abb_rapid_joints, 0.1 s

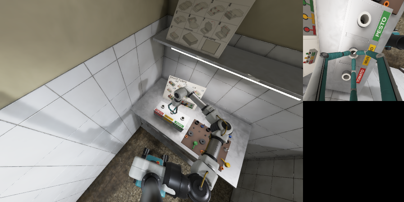R joints 85 27 -84 80 -94 93 84, 562 -46 164, -3 1 -100, -85 52 3, 23, tips 0 -18 199, 16 9 199, -15 10 199. Torso joints 436. Base. Camera 50 15 1097, 51 17 -85, 31 -95 0
MoveAbsJ [84.7,27.1,-84.0,80.3,-94.3,93.0,84.5], vmax, fine, tool0;
g_MoveTo 22.9;
Set_thumb [0.0,-17.8,198.7];
Set_index [15.5,8.7,199.5];
Set_middle [-15.3,9.5,199.2];
Set_torso [435.5];
Set_base [0.0,0.0,0.0];

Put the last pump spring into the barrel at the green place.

MoveAbsJ [86.1,31.2,-82.9,83.9,-92.9,95.0,84.0], vmax, fine, tool0;
g_MoveTo 34.3;
Set_thumb [0.0,-23.8,198.7];
Set_index [21.5,11.7,199.5];
Set_middle [-21.3,12.5,199.2];
Set_base [0.0,0.1,0.0];
